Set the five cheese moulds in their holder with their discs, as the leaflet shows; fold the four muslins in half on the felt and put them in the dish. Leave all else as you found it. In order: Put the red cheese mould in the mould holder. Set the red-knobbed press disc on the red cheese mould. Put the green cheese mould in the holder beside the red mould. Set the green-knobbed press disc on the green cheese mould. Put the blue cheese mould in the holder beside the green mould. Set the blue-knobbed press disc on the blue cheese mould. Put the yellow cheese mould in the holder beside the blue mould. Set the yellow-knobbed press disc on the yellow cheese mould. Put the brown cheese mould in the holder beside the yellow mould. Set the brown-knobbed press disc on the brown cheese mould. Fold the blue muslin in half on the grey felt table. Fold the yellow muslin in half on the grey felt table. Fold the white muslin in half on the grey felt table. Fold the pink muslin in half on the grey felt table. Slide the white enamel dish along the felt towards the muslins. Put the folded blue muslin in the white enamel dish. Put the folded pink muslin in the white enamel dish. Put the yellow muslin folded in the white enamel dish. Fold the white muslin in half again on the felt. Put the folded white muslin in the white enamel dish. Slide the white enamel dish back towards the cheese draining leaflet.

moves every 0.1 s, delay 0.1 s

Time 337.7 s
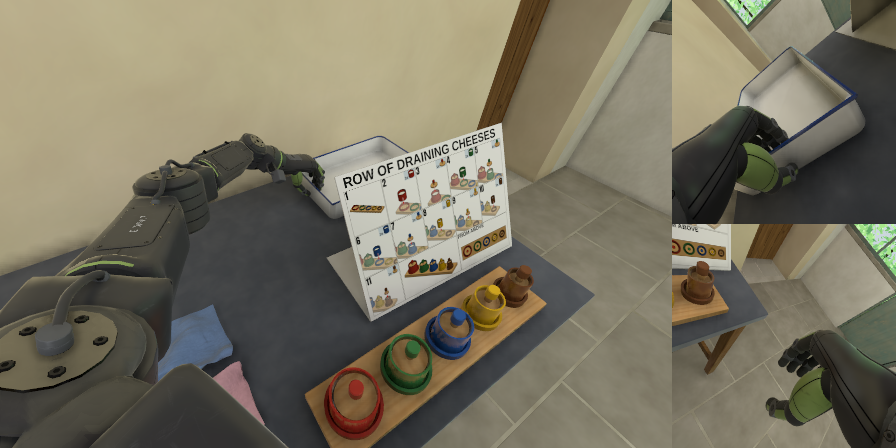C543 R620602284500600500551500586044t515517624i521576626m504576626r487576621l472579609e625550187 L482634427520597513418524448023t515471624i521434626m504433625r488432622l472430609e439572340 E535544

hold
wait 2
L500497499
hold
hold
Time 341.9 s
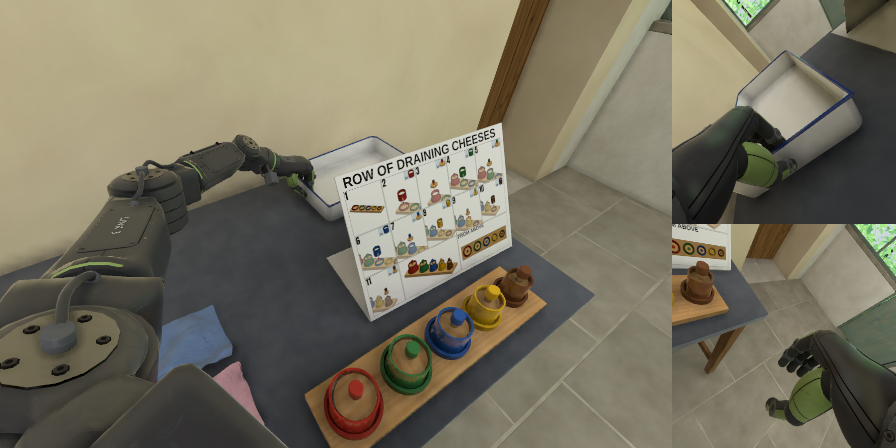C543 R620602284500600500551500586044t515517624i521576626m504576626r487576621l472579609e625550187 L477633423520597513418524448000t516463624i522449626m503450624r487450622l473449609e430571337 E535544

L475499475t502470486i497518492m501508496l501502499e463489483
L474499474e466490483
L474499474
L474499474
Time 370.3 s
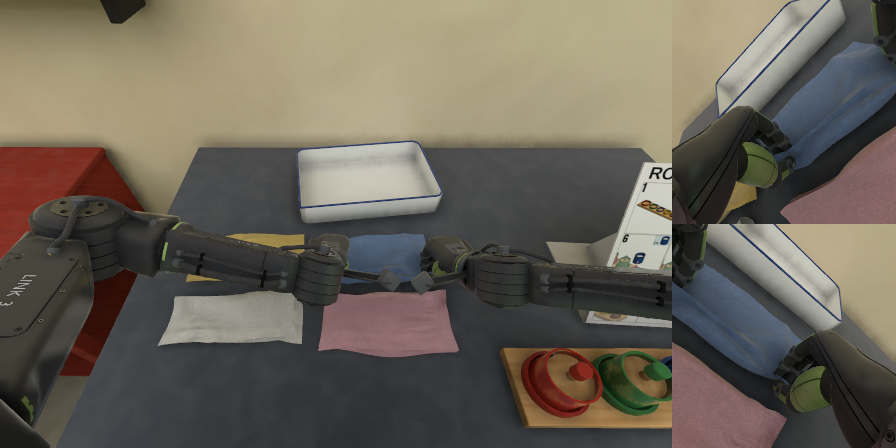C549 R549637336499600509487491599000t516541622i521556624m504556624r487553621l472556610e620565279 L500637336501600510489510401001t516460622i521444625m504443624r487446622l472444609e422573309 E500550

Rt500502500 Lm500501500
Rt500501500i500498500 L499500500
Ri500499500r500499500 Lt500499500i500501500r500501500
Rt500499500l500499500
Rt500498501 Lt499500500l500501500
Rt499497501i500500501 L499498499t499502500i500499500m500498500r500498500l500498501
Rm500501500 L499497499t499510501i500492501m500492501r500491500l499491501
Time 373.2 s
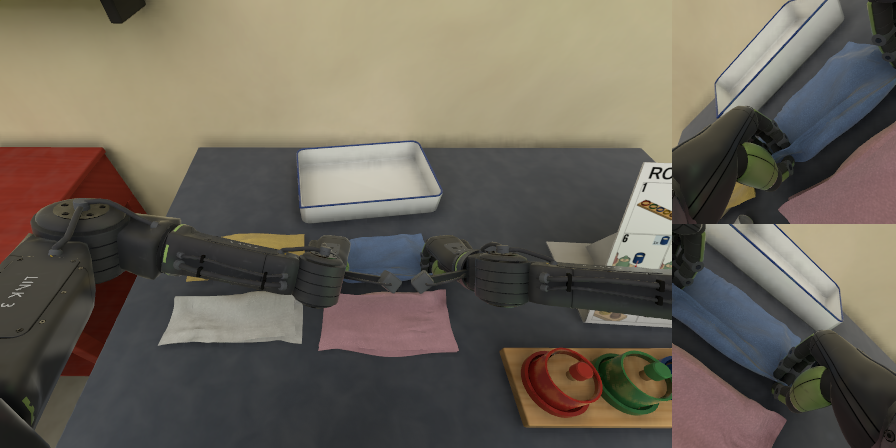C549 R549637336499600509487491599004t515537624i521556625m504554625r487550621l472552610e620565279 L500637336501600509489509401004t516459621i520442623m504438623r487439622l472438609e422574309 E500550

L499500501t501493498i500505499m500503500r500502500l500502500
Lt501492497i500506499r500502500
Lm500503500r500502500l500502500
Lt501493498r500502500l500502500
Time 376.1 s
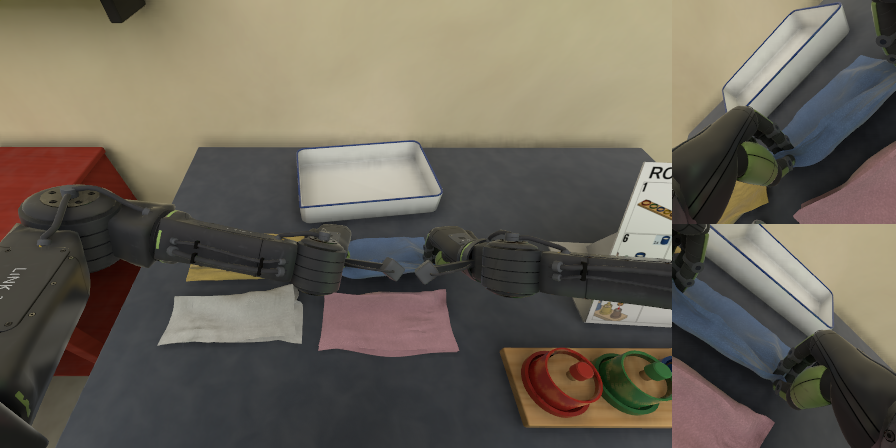C549 R549629336499600509487491599000t516542623i521555625m504552625r487548621l472550610e621561278 L500630337501600510489510401000t516458623i521444625m504444624r487448622l473446609e422569310 E500550

R499487502e502494500 L499487502m500504498
R499490502e502495500 L499490501
Re500498501
hold
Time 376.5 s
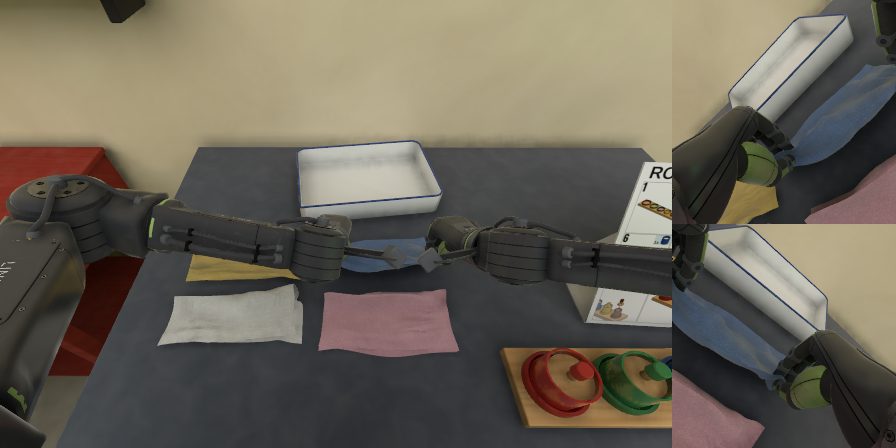C549 R549624337499600509487491599000t516542623i521555625m504552625r487548621l472550610e621558278 L500625338501600509489509401000t516458623i521444625m504444624r487448622l473447609e421566311 E500550

hold
L499499499
hold
R499495499 L499495500
R499489500 L499490500
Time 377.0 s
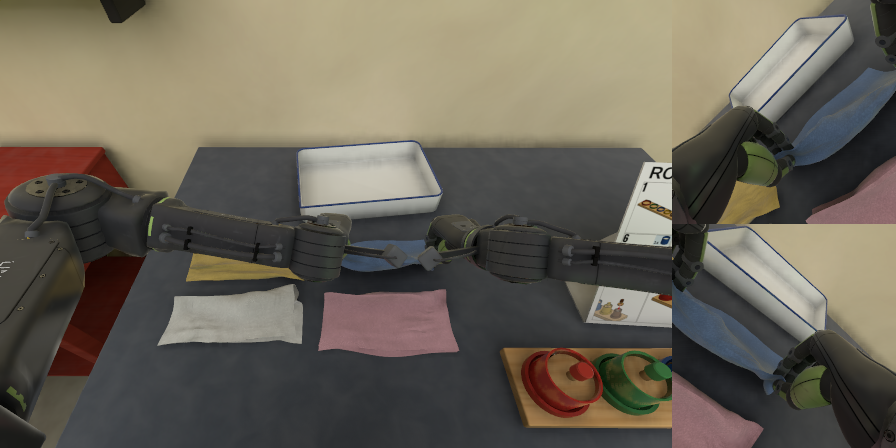C549 R549623337499600509487491599000t516542623i521555625m504552625r487548621l472550610e621558279 L500624338501600510489510401000t516458623i521444625m504444624r487448622l473447609e421566311 E500550

R499482503 L499483501
R499476506 L498477503
R499474508 L498475506
R499475509 L498476508e498484502
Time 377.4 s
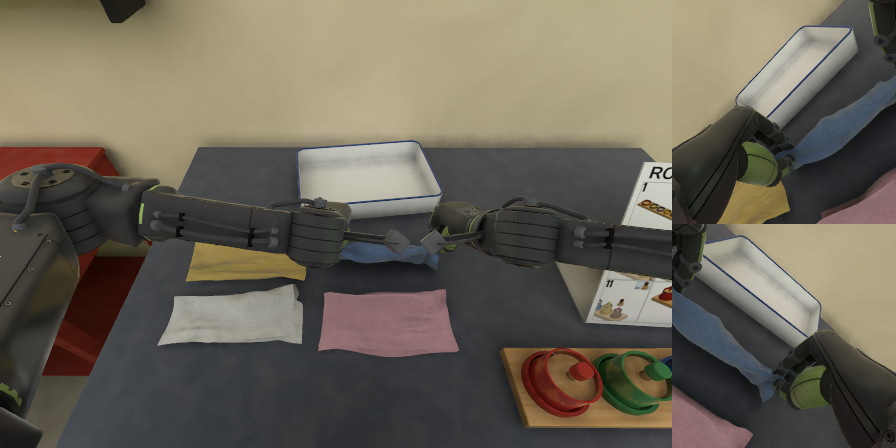C549 R549615339499600509487491599000t516542623i521555625m504552625r487548621l472550610e621556279 L500616340501600510489510401000t516458623i521444625m504444624r487448622l473447609e420563311 E500550

R499478510501499500500 L498478509e500483502
R499480512 L498480510501499500500
R498481514502498500500 L498481511
R498482516 L498482514501499500500
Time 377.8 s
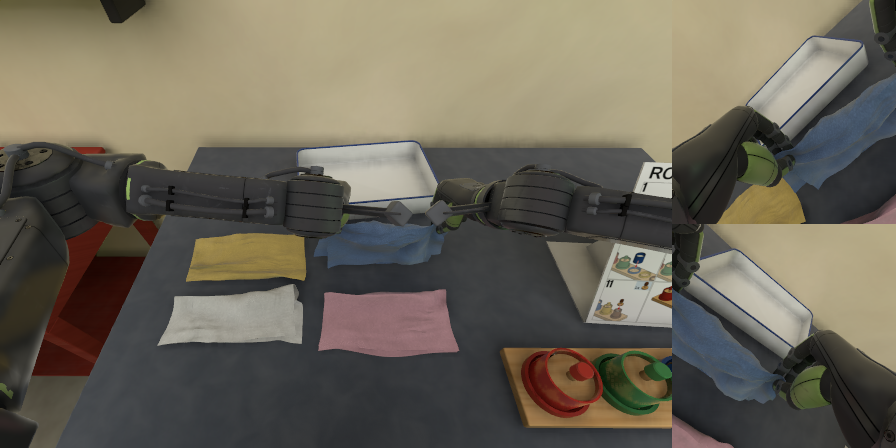C549 R549606345498599510486490599000t516542623i521555625m504552625r487548621l472550610e621552280 L500608344501599510490510401000t516458623i521444625m504444624r487448622l473447609e420557312 E500550

R498483519502498500500e496491508 L498483517502498500500
R498484522e494490509 L498484519502498500500e502495501
R498486523502499500500 L498485520502498499500e502492501
R498488524502498500500 L497487522
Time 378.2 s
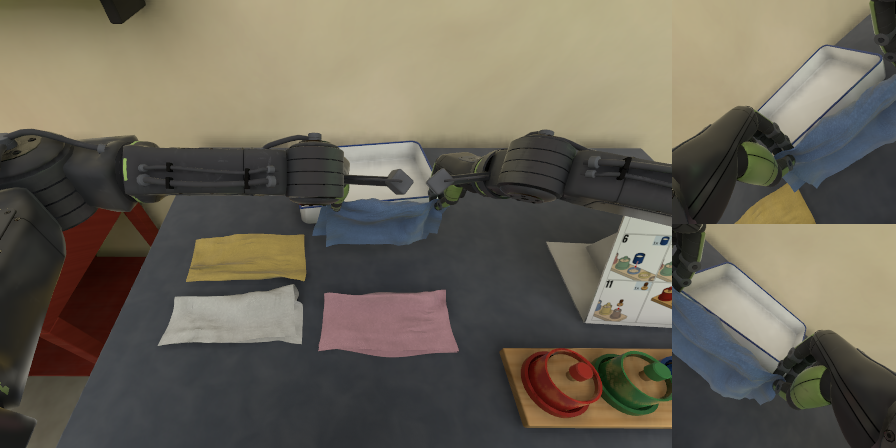C549 R548600354498599512484488598000t516542623i521555625m504552625r487548621l472550610e619548283 L499601352500599512493512401000t516458623i521444625m504444624r487448622l473447609e420553312 E500550

R498489523 L497488521502499500500
R498492518501499500500 L498492516
R498495511 L499495510501499500500
hold
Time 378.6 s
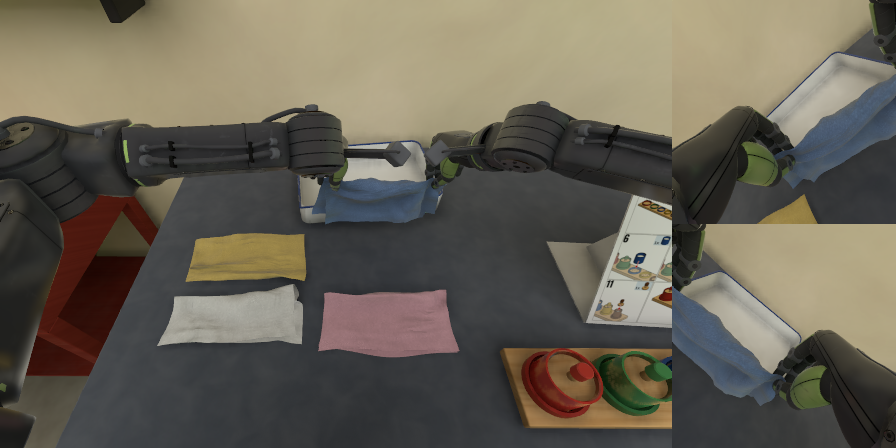C549 R547596363497599513481486597000t516542623i521555625m504552625r487548621l472550610e616547286 L499597360500599514494514401000t516458623i521444625m504444624r487448622l473447609e421551312 E500550

hold
hold
hold
hold
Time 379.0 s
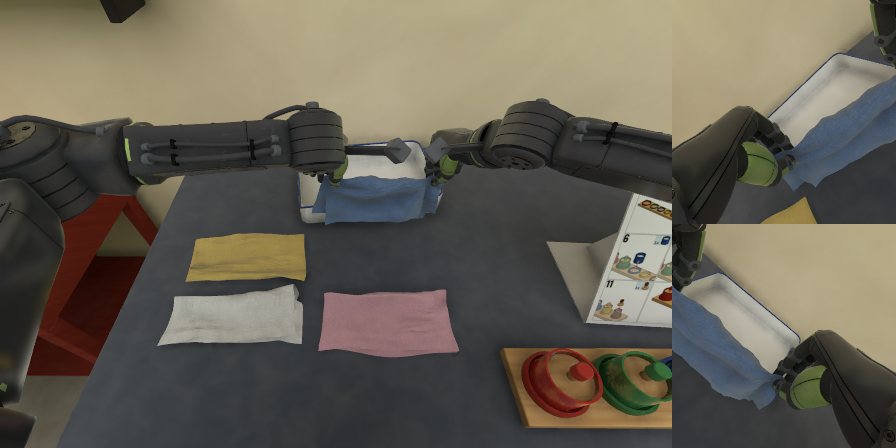C549 R547596363497599514481486597000t516542623i521555625m504552625r487548621l472550610e616547287 L499597361500599514494514401000t516458623i521444625m504444624r487448622l473447609e421550313 E500550

L498500499
R499500498
hold
hold
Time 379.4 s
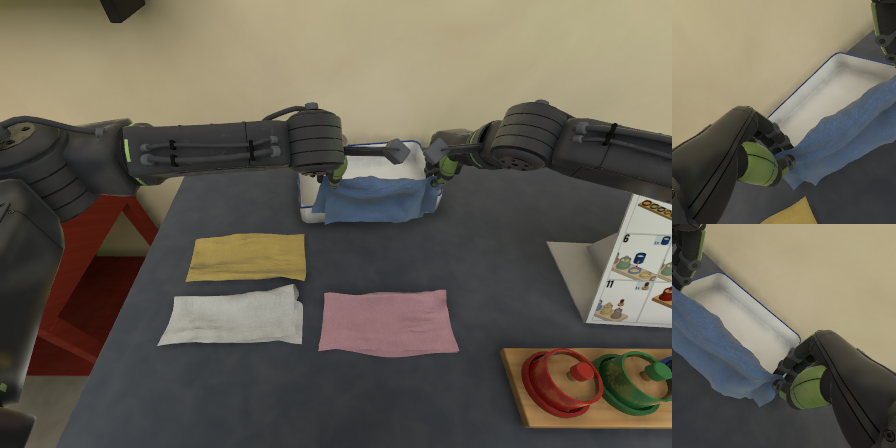C549 R547596363497599514481486597000t516542623i521555625m504552625r487548621l472550610e616547287 L498597361500599514494514401000t516458623i521444625m504444624r487448622l473447609e421551313 E500550

R499498499
hold
B505500500
B516500500
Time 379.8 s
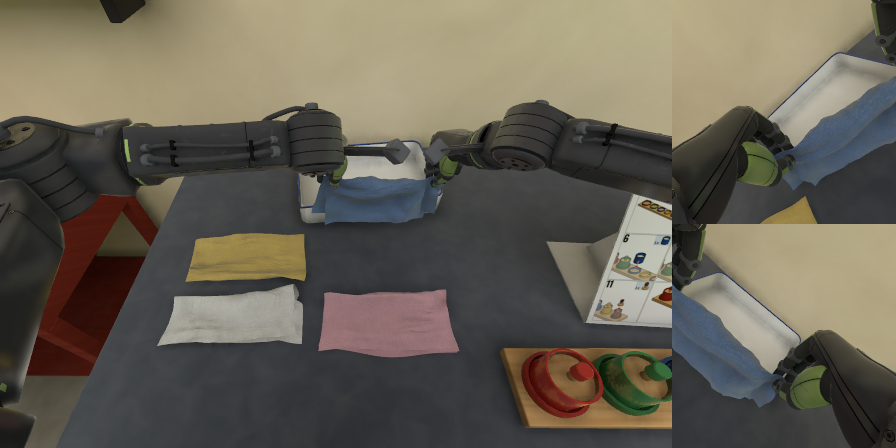C549 R547596363497599514482486597000t516542623i521555625m504552625r487548621l472550610e616547287 L498597361500599514494514401000t516458623i521444625m504444624r487448622l473447609e421551313 E500550

B529500500
B538500500
B539500500
B533500500
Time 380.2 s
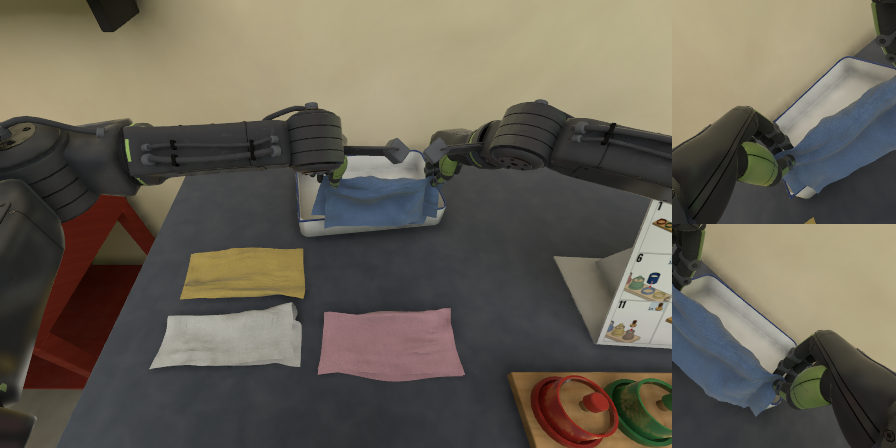C549 R547596364497599514482486597000t516542623i521555625m504552625r487548621l472550610e616547286 L498597362500599514494514401000t516458623i521444625m504444624r487448622l473447609e421551311 E500550

B522500501
hold
hold
hold
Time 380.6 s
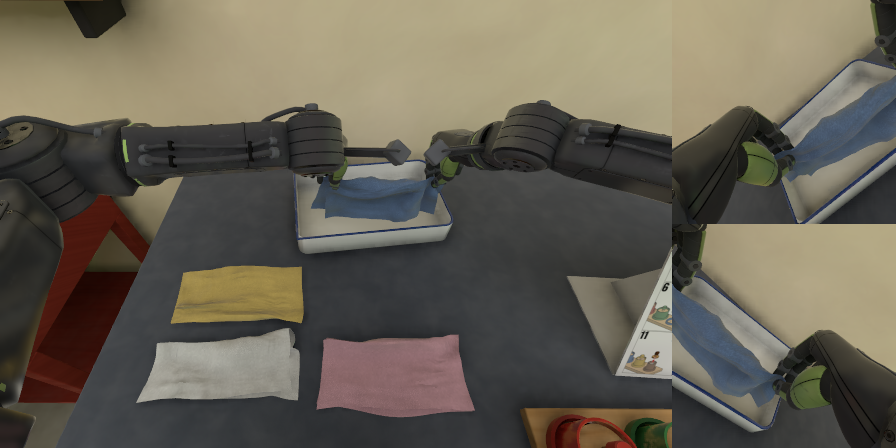C549 R547596361497599514481486597000t516542623i521555625m504552625r487548621l472550610e616547285 L498597359500599514494514401000t516458623i521444625m504444624r487448622l473447609e421550311 E500550

L499499500
hold
hold
hold
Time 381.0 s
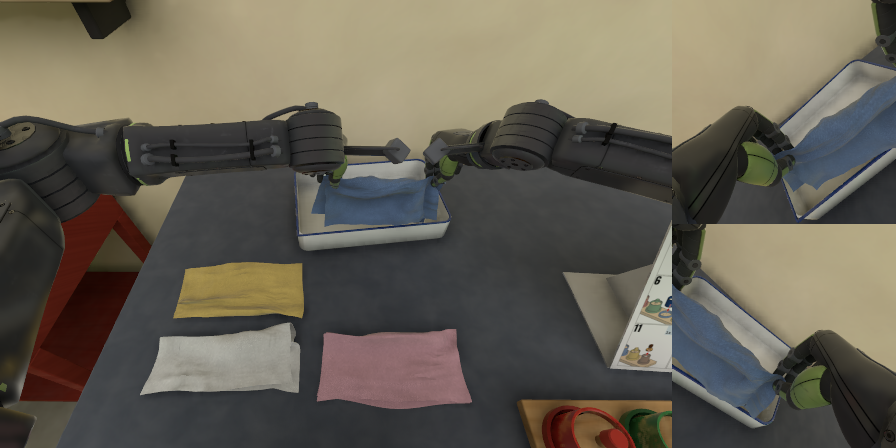C549 R547596363497599514482486597000t516542623i521555625m504552625r487548621l472550610e616547287 L498597361500599514494514401000t516458623i521444625m504444624r487448622l473447609e421551313 E500550

hold
hold
hold
hold
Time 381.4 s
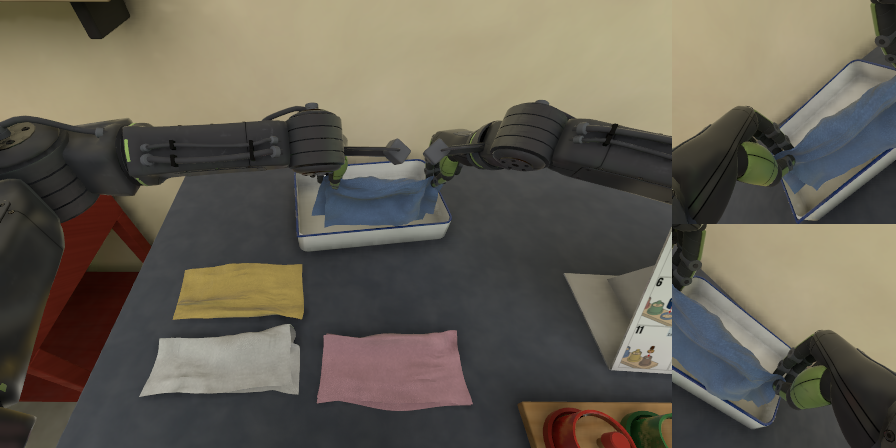C549 R547596363497599514481486597000t516542623i521555625m504552625r487548621l472550610e616547287 L498597361500599514494514401000t516458623i521444625m504444624r487448622l473447609e421551313 E500550

hold
hold
hold
hold
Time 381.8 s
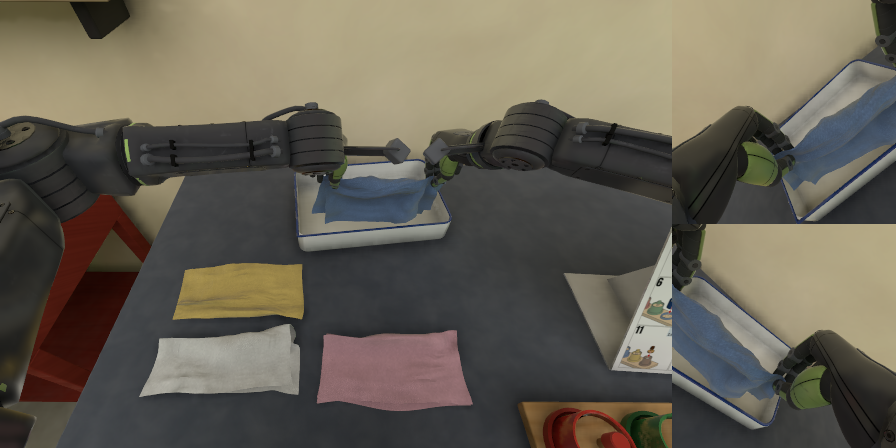C549 R547596363497599514481486597000t516542623i521555625m504552625r487548621l472550610e616547287 L498597361500599514494514401000t516458623i521444625m504444624r487448622l473447609e421551313 E500550

hold
R499499499
hold
hold
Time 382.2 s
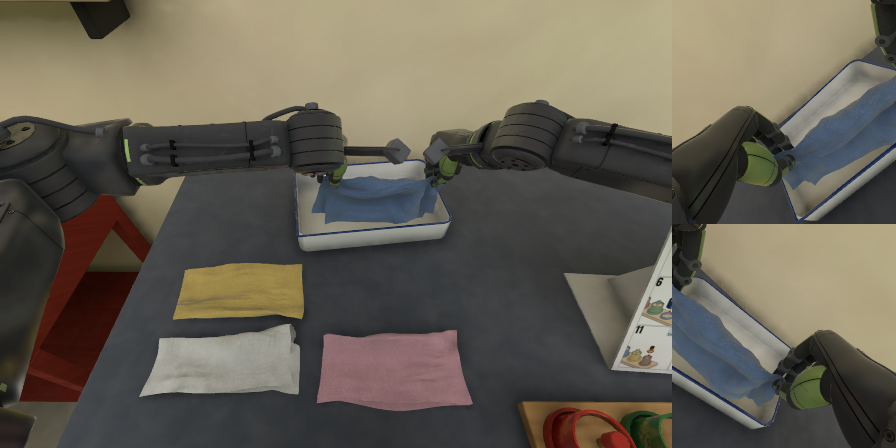C549 R547596363497599514481486597000t516542623i521555625m504552625r487548621l472550610e616547287 L498597361500599514494514401000t516458623i521444625m504444624r487448622l473447609e421551313 E500550

hold
hold
hold
hold
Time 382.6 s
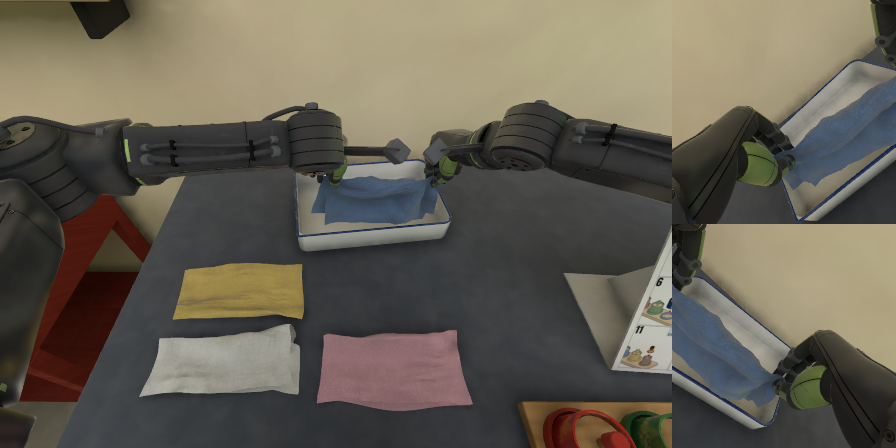C549 R547596363497599514482486597000t516542623i521555625m504552625r487548621l472550610e616547287 L498597361500599514494514401000t516458623i521444625m504444624r487448622l473447609e421551313 E500550

hold
hold
hold
hold
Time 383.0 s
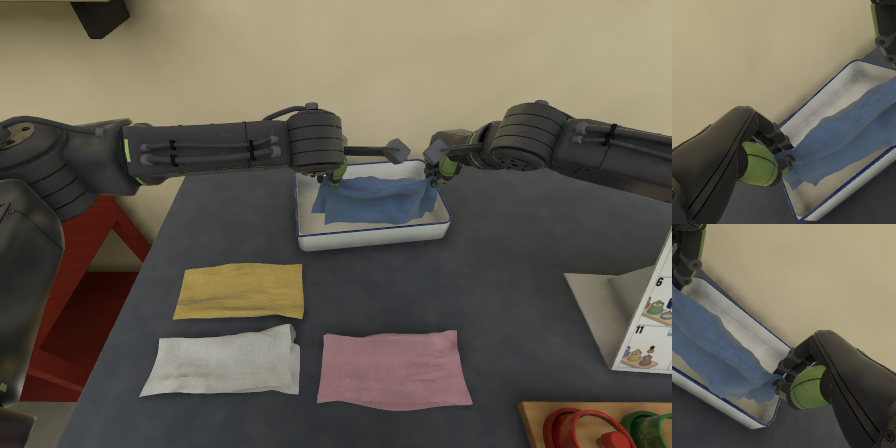C549 R547596363497599514481486597000t516542623i521555625m504552625r487548621l472550610e616547287 L498597361500599514494514401000t516458623i521444625m504444624r487448622l473447609e421551313 E500550

hold
hold
hold
R498502500 L498503499500499500500
R497506502499499500500 L497508499499499500500
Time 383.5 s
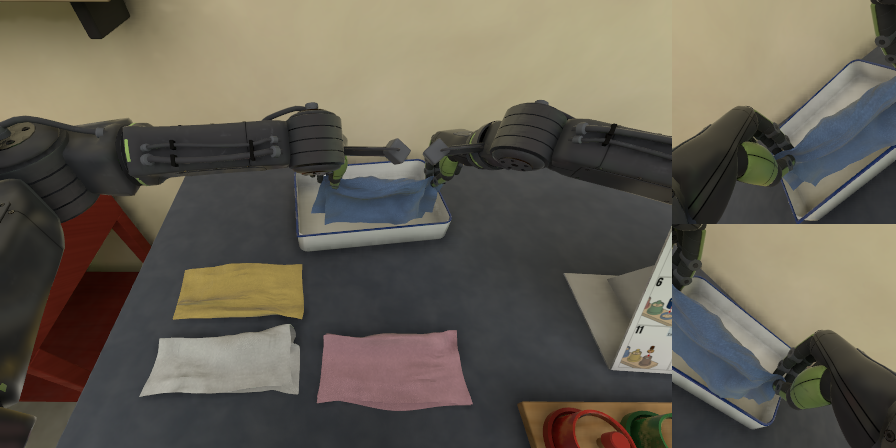C549 R547596363497599514481486597000t516542623i521555625m504552625r487548621l472550610e616547287 L498597361500599514495514401000t516458623i521444625m504444624r487448622l473447609e421551313 E500550

R497511504498498499500 L496512499498498500500
R496514506498497499500 L496515500498497500500
R496515507499497500500 L497516502498497500500
R496514508499498500500 L497516503498498500500
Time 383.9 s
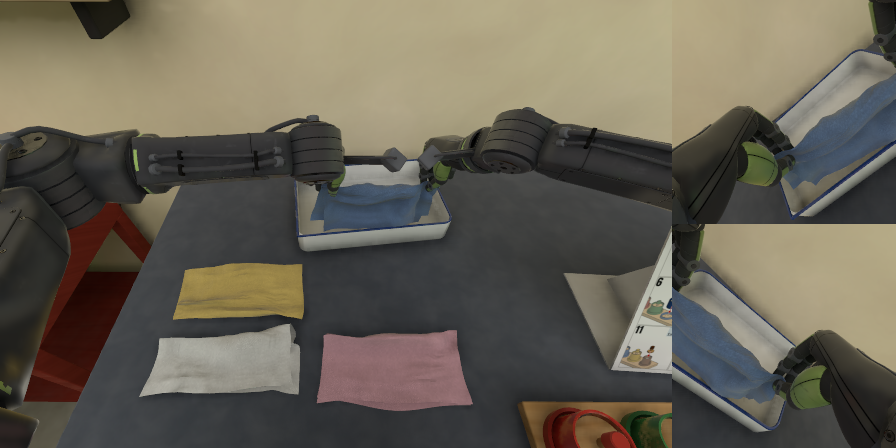C549 R546602365498599511478489597000t516542623i521555625m504552625r487548621l472550610e614549289 L497603361500599511498511401000t516458623i521444625m504444624r487448622l473447609e422553313 E500550

R496514508498499499500 L498515505498499500500
R497514508498499499500 L498514507498500500500
R498514509498500499500 L498513509498500500500
R498514510498500499500 L498513511498500500500
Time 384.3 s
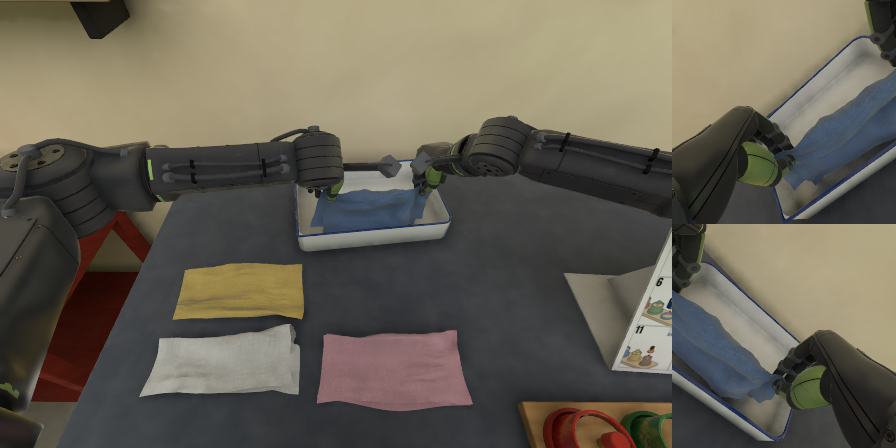C549 R545609369498600508476492597000t516542623i521555625m504552625r487548621l472550610e611551292 L497610364499600508499508400000t516458623i521444625m504444624r487448622l473447609e423557313 E500550

R498512511498500500500 L498512512498500500500e505503501
R498510512498500500500 L497510512498500500500
R498509513498500499500 L497508513498500499500
R498509514498500499500 L498508514498500499500
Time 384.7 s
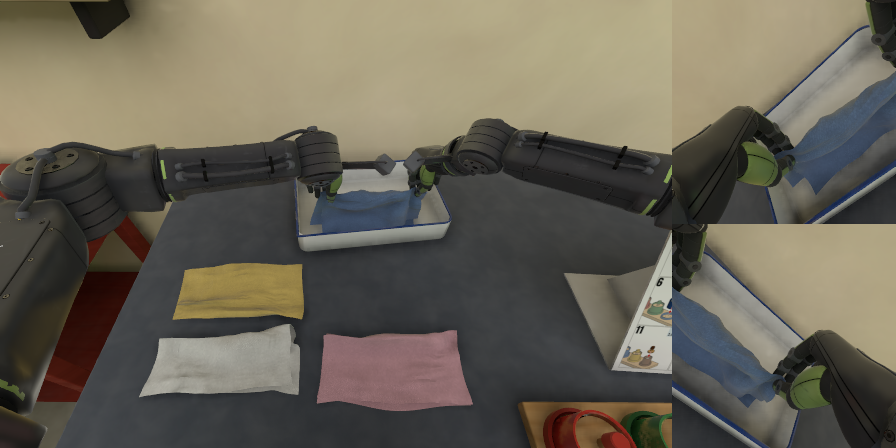C549 R544614375499600505476495597000t516542623i521555625m504552625r487548621l472550610e607553296 L496615369499600504499504400000t516458623i521444625m504444624r487448622l473447609e425559313 E500550

R497508514498500499500e486502511 L498507515498500500500
R497507515e484500513 L497507515498500500500
R497507516499500500500 L497508515
R498508515499500500500 L498508514499500500500
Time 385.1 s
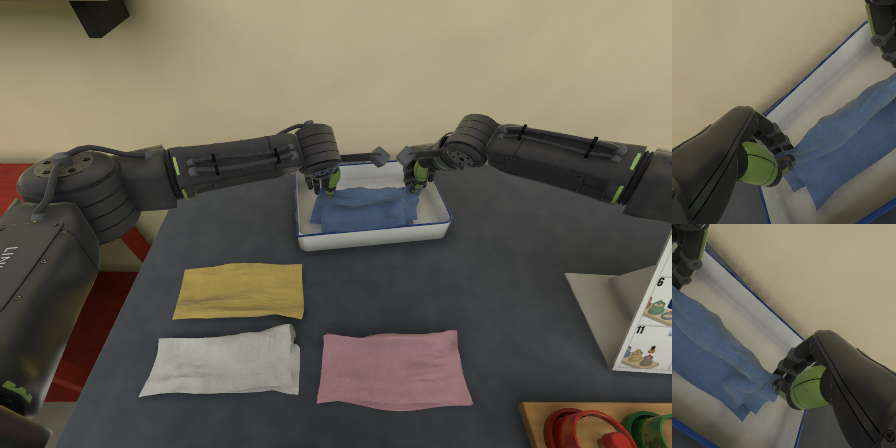C549 R544618381500600502476498597000t516542623i521555625m504552625r487548621l472550610e601553300 L495619376499600501499501400000t516458623i521444625m504444624r487448622l473447609e428560313 E500550

R498507514 L498507514
R497508514 L498509514
R497508514 L497509514e511503501
R497509514 L497508513
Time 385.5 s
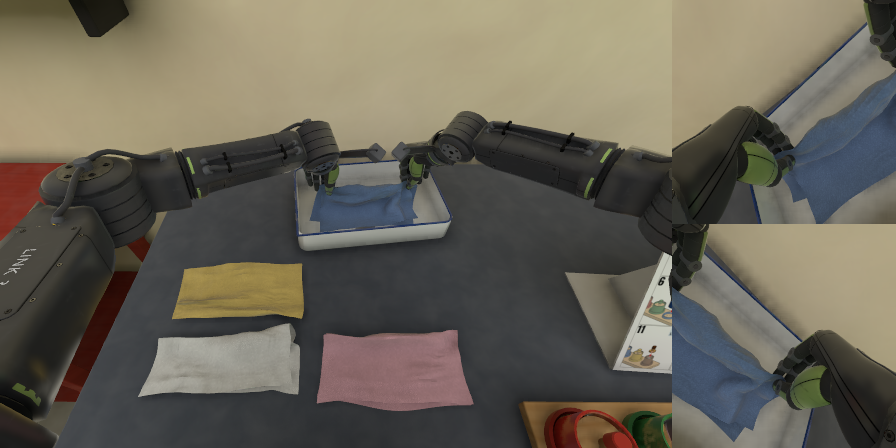C549 R543622388500600501476499597000t516542623i521555625m504552625r487548621l472550610e596556304 L494623383499600500499500400000t516458623i521444625m504444624r487448622l473447609e431563314 E500550

R498509513 L498508513
R498510513500500499500 L498510513
R498509513 L498509513
R497509513 L497509513
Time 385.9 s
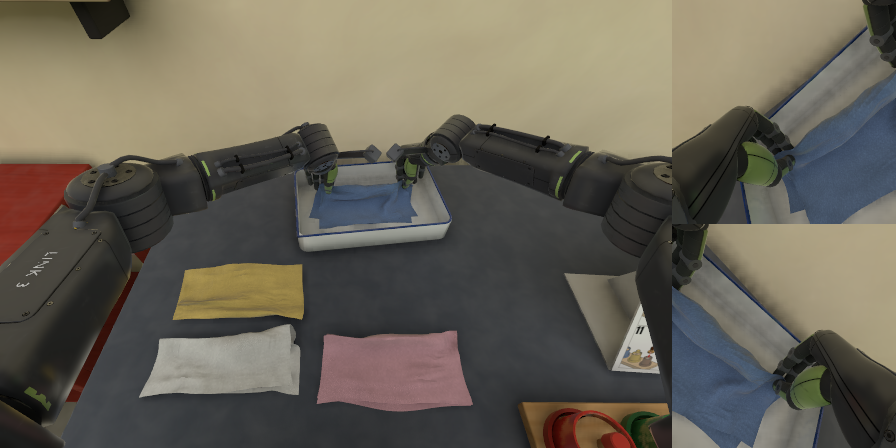C549 R542628394500600500476500597000t516542623i521555625m504552625r487548621l472550610e589560307 L494628389499600500499500400000t516458623i521444625m504444624r487448622l473447609e436565314 E500550

R497510513 L498510512
R498510512 L498510512
R499507510 L498508509
R499505506 L497505507t501485494i499512496r500501500
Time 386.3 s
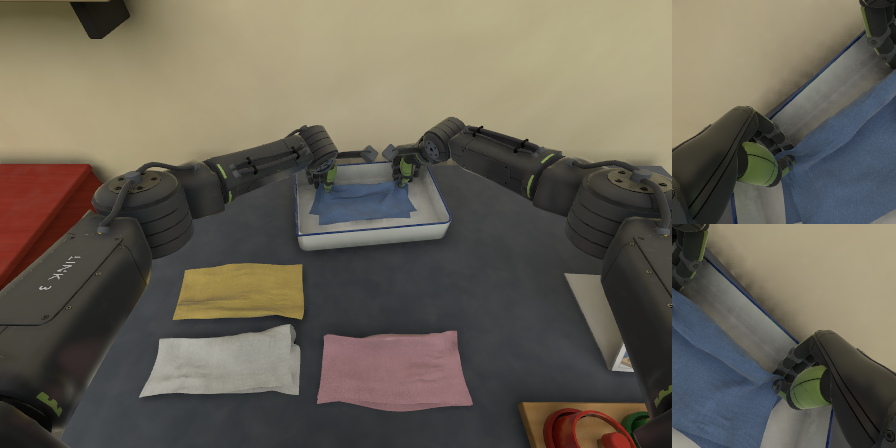C549 R542632400500600500476500597000t516542623i521555625m504552625r487548621l472550610e581564310 L493633395499600500499500400000t516458623i521444625m504446624r487448622l473447609e442568314 E500550

R498502503 L498503504
Rt501514494i499491496 Ll500501500
R499499499t501508497i499494498m500498499 Lm500503499
Rt500506498i499495498
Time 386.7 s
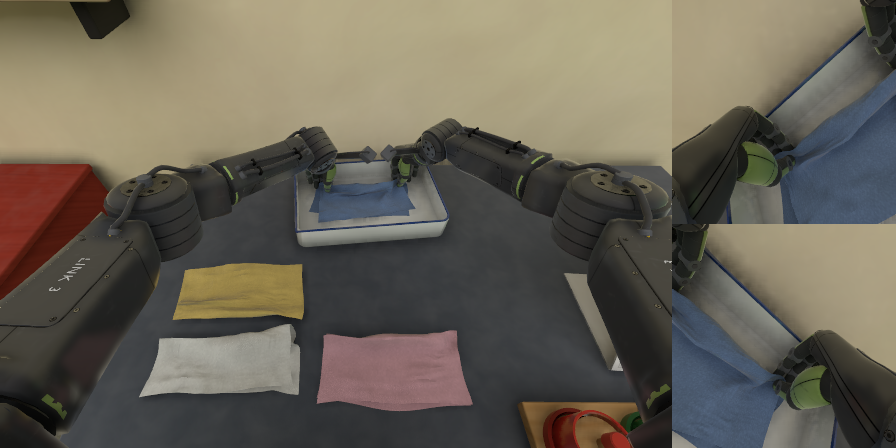C549 R541634402500600500476500597000t516542623i521555625m504552625r487548621l472550610e578565311 L493634396499600500499500400000t516458623i521444626m504445624r487449622l473447609e445569313 E500550

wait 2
Ri500494498 Lt501487495i499510496m501503499
R500497498t501508497 L500497498t500493498i499507498m500501500
Lt500495499i499506498
L499498498
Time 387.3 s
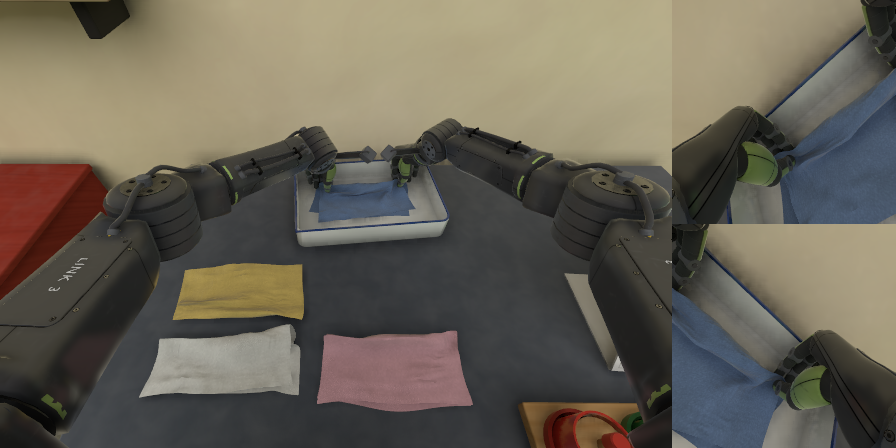C549 R541633401500600500476500597000t515541623i521555625m504552625r487548621l472550610e578565310 L493634396499600500499500400000t516458623i521444626m504444625r487449622l473448609e445569313 E500550

Rt501509497 Lt500494498i500507498m500502499r500501500l500501500
Ri499493498
Ri499494498
Rt500503499i499498499m500502500r500505501l499505500 Lt500499499i500502499m500499500r500496500l499496501
Rt500494500i500506499m500509500r500511501l499511501 Lt499507500i500495499m500494500r500489500l499489501
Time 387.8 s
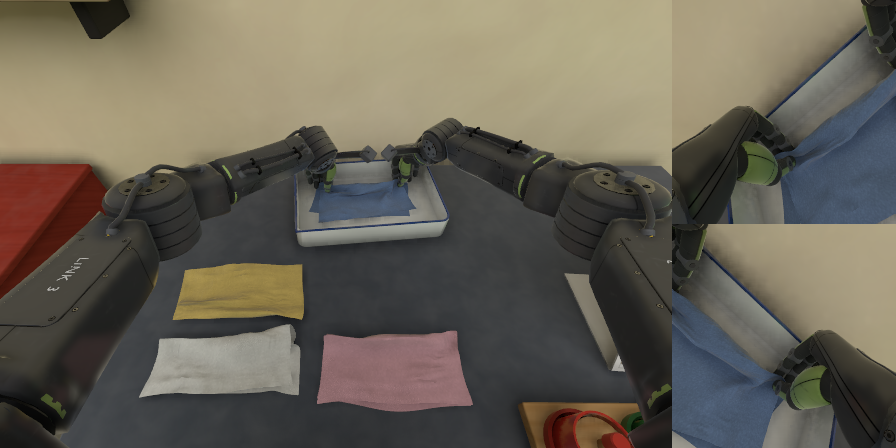C549 R542633401500600500476500597000t516541624i521555626m504552625r487548621l472550610e578565310 L493634396499600500499500400000t516459624i521445626m504444625r487450622l473448609e444569313 E500550

Rt500488501i500510500m500512501r500514501l499514500 Lt499512501i500490500m500491500r500484501l500487500
Rt500487501i500511500m500512501r501509500l501513500 Lt499512501i500490500m500492500r500489500
Ri500506501m500511501r500508499 Lm501493500r500494500l501493500
Ri500502500m500508500l501504499 Lm501495500l500496500
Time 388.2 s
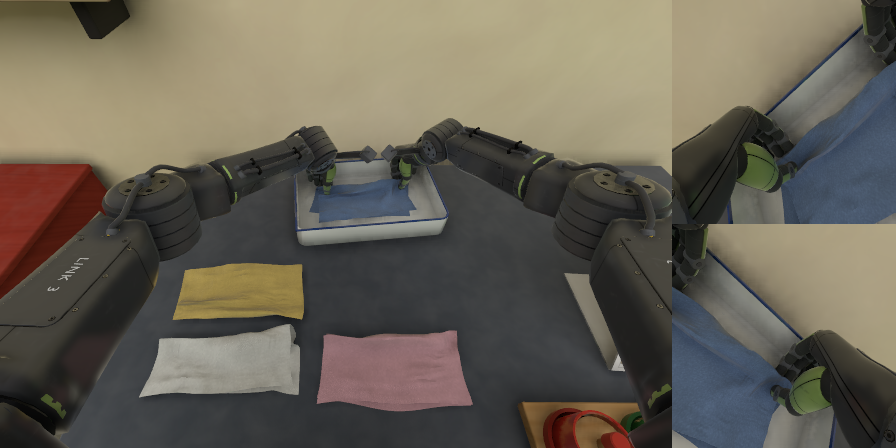C549 R542633401500600500476500597016t515532624i521563625m504561625r487561622l471564610e578565310 L493634396499600500499500400017t515469624i521437626m504437625r487436622l472436609e444569313 E500550

Rt500499500m500506500
R499498499
hold
Rm500501501 Lm499501500
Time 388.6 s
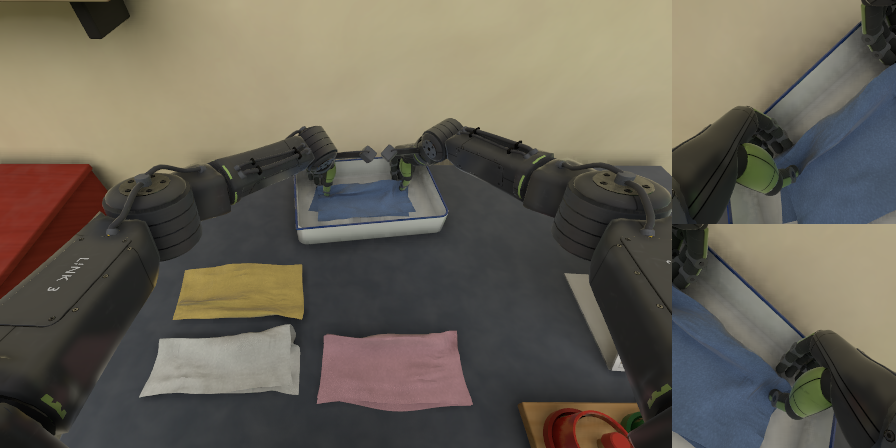C549 R541633401500600500476500597024t515528624i521565625m504568625r487566621l472568609e578565310 L493634396499600500499500400023t515472624i521435625m505432625r487435622l472432609e444569313 E500550

Lm499502500
R499498499m500499501 L499499499
R499498502m500497500 L499499502
R499497505m500497499 L499498505
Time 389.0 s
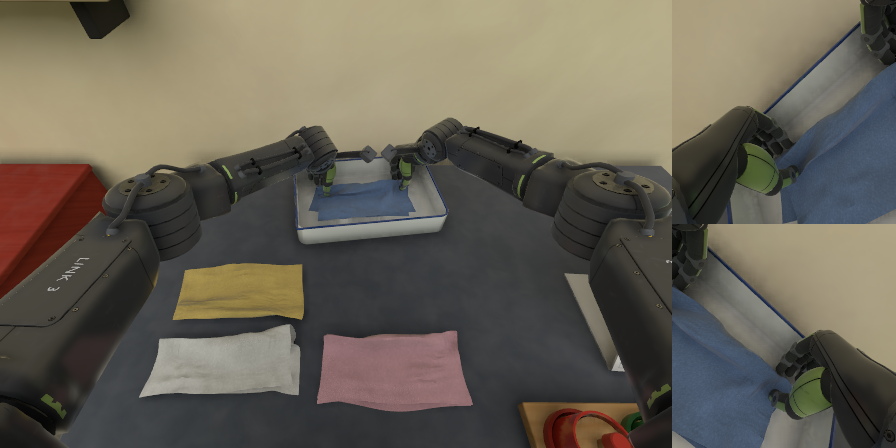C549 R541633402500600500476500597024t515528624i521565625m504569626r487566621l472568609e578565310 L493634396499600500499500400023t515472624i521435625m504434625r487434622l472432609e444569313 E500550

R499494506m500498499 L498493506
R498489505 L498488506
R499483501 L499483501
R500482496 L500482496m501499501
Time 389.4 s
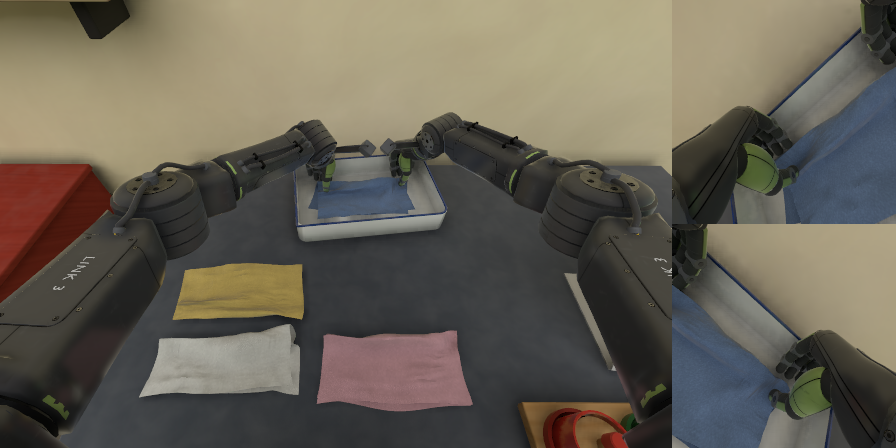C549 R541631404500600500476500597022t515528624i521565625m504565625r487566621l472568609e575565312 L493632399499600500499500400022t515472624i521435625m504435625r487434622l472432609e447568314 E500550

R501485491 L499484492
R500489488 L500489488
R501491485 L500492485m500501500e488494501
R501492483 L500492483e487493501
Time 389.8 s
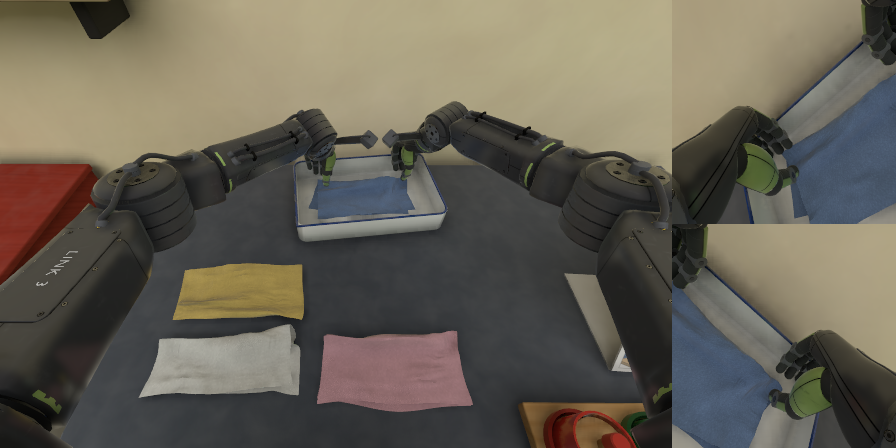C549 R541625402500600500476500597022t515528624i521565625m504565625r487566621l472568609e580561310 L493626396499600500499500400023t515472624i521435625m505434626r487434622l472432609e443565314 E500550

R502494480 L501493481
R501495478e518492493 L502495479
R501496481 L501496482
R500497485 L501498486
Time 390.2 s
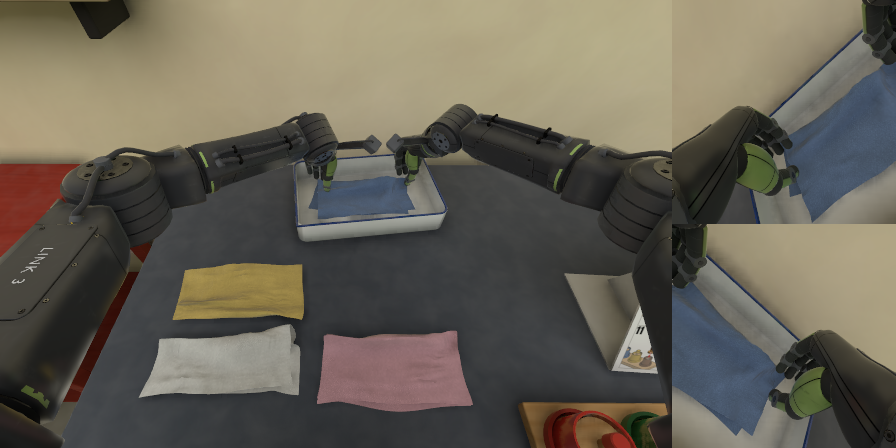C549 R542623394500600501476499597022t515528624i521565625m504565625r487566621l472568609e589558307 L494623389499600500499500400022t515472624i521435625m504435626r487434622l472432609e436563314 E500550

R500499492 L500499492
R500499497
hold
hold
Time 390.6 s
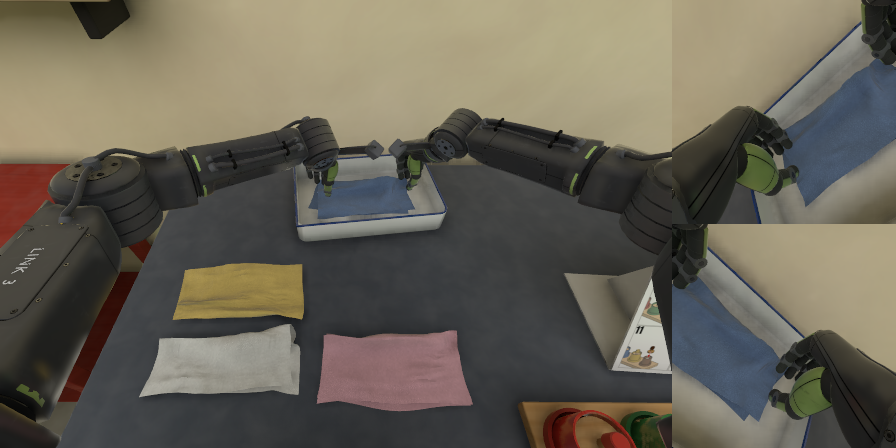C549 R543623391500600501476499597022t515528624i521565625m504565625r487566621l472568609e592557306 L494623385499600500499500400022t515472624i521435625m504435626r487434622l472432609e434563314 E500550

hold
R499499499 L499499499
R499502498 L499502499
R499507497 L500507499
R500511496 L500512500
